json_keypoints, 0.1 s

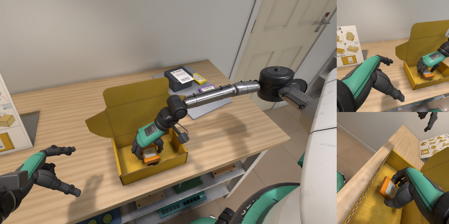R 442 -6 39, -1 -1 -100, 36 93 -1, 54, tips 15 8 124, 21 77 125, 4 77 125, -12 73 122, -27 73 109. L 455 220 186, -7 -57 -82, -97 24 -8, 96, tips 15 12 123, 24 -106 124, 6 -107 125, -10 -40 66, -21 -39 60. Base. Camera 152 179 614, 51 -48 -72, -66 -75 3
{"right": {"points": [443.4, -5.1, 158.8, 429.1, -40.1, 39.1, 455.4, 28.7, 38.5], "thumb": [15.4, 8.4, 124.4], "index": [20.6, 77.0, 125.5], "middle": [3.9, 76.9, 125.5], "ring": [-12.3, 73.3, 121.7], "little": [-27.3, 72.8, 109.2]}, "left": {"points": [464.0, 287.8, 284.7, 398.9, 233.9, 181.6, 511.0, 205.6, 191.0], "thumb": [14.9, 12.4, 123.0], "index": [23.6, -105.8, 124.3], "middle": [5.8, -106.6, 125.5], "ring": [-9.6, -39.7, 66.2], "little": [-21.1, -38.9, 60.1]}, "base": [0.0, 0.0, 0.000]}

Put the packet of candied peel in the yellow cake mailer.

{"right": {"points": [442.6, -6.0, 145.7, 431.2, -34.0, 25.9, 452.3, 21.1, 25.5], "thumb": [15.6, 18.3, 124.2], "index": [21.1, 70.7, 124.4], "middle": [4.1, 74.1, 124.2], "ring": [-12.3, 73.2, 121.7], "little": [-27.4, 73.4, 109.3]}, "left": {"points": [463.8, 287.5, 285.2, 398.8, 233.5, 182.1, 510.9, 205.3, 191.5], "index": [23.8, -106.1, 123.8], "middle": [5.9, -106.8, 125.5], "ring": [-9.6, -39.7, 66.9], "little": [-20.8, -38.5, 60.3]}}
